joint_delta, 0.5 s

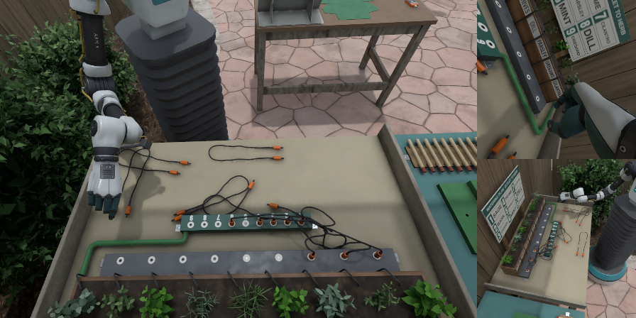R joints 1 24 101 -18 -55 18, 482 -458 127, 18 -52 -83, 94 -15 30, 15, tips 15 26 124, 15 68 125, 6 43 74, -10 40 66, -22 39 59. Torso joints 455. Base. Camera 922 -300 758, -48 30 -83, 58 82 -4

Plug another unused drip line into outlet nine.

R498469476385411854500t500499500i500500500m500500500r500500499l501500500 B500500500
